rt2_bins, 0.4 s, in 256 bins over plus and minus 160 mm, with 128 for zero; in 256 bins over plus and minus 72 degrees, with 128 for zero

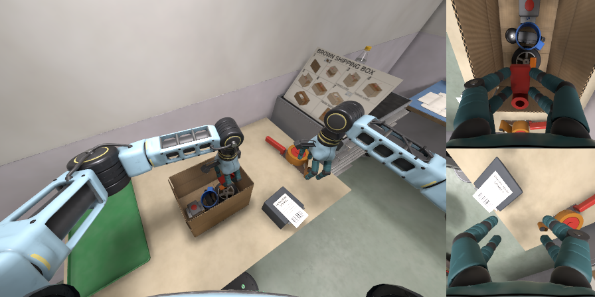R 465 -309 240, -1 0 -100, 100 0 -1, 69, tips 19 -43 131, 19 42 131, -19 43 131, -19 -43 131. L 444 -14 198, -2 1 -100, 86 51 -1, 25, tips 19 20 129, 19 -21 131, -19 -21 131, -19 20 130. Base. Head 0 50. Camera 132 -3 730, 65 0 -76, 0 -100 0

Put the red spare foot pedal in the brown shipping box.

0 128 128 128 128 128 128 96 128 128 128 128 128 128 128 128 128 128 128 128 127 118 57 128 128 128 232 128 128 128 128 128 128 128 128 128 128 128 128 128 128 128 128 128
